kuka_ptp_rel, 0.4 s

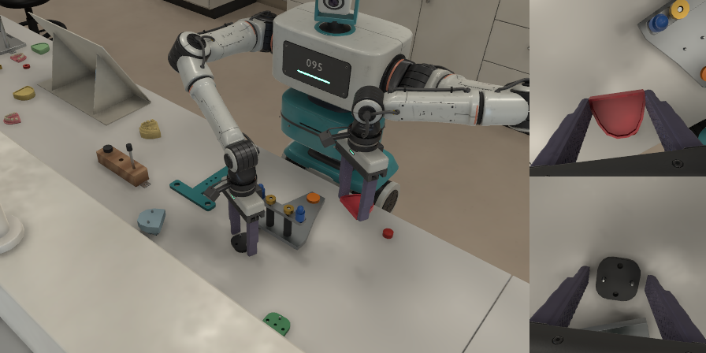R joints 101 0 -120 80 -72 63 -87, 454 33 14, 0 1 -100, -34 -94 0, 76. L joints 136 63 -124 133 110 -83 38, 319 250 170, 0 0 -100, -42 -91 0, 71. Torso joints 388. Base. Camera 1139 672 966, -60 -50 -62, -65 76 1

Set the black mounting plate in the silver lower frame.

R: PTP_REL {A1 0.01, A2 0.10, A3 -0.03, A4 0.18, A5 -0.21, A6 -0.25, A7 0.14}
R: GRIP(37.4)
L: GRIP(68.2)
